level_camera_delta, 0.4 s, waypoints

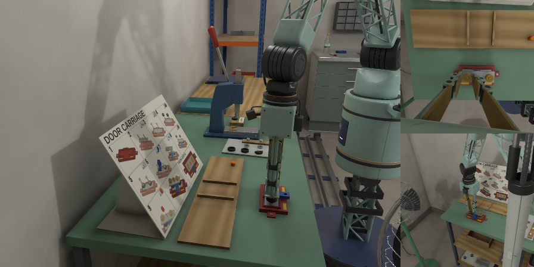R 204 460 788, 0 100 0, 32 0 95, 33. Base. Camera 1338, 0 36 93, 100 1 0

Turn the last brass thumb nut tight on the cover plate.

R501499501501425500500 B500500500
